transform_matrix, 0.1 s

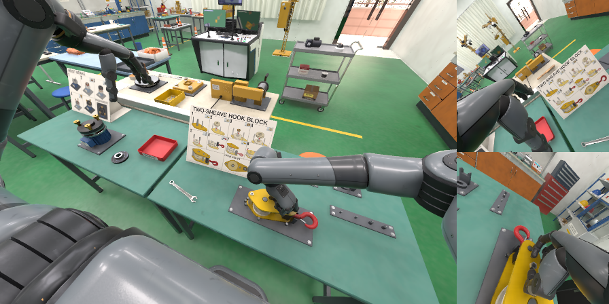R 427 -52 870, 0 0 -100, -40 -92 0, 12, tips 18 27 108, 26 66 109, 6 44 75, -13 40 66. L 405 451 1246, 0 0 -100, -100 0 0, 96, tips 17 13 122, 29 -106 123, 6 -107 125, -18 -107 121. Base. Camera 123 32 1436, 62 27 -73, 40 -92 0
right matrix: 0.916 -0.402 -0.003 0.427 -0.402 -0.916 -0.003 -0.052 -0.002 0.004 -1.000 0.870; gripper: 0.012; thumb: 0.018 0.027 0.108; index: 0.026 0.066 0.109; middle: 0.006 0.044 0.075; ring: -0.013 0.040 0.066
left matrix: 0.000 -1.000 0.000 0.405 -1.000 0.000 0.000 0.451 0.000 0.000 -1.000 1.246; gripper: 0.096; thumb: 0.017 0.013 0.122; index: 0.029 -0.106 0.123; middle: 0.006 -0.107 0.125; ring: -0.018 -0.107 0.121
base: 0.000 0.000 0.000

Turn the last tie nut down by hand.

right matrix: 0.909 -0.417 -0.004 0.428 -0.417 -0.909 -0.002 -0.049 -0.003 0.003 -1.000 0.870; gripper: 0.006; thumb: 0.018 0.032 0.108; index: 0.026 0.061 0.109
left matrix: 0.000 -1.000 0.000 0.405 -1.000 0.000 -0.001 0.451 0.001 0.000 -1.000 1.246
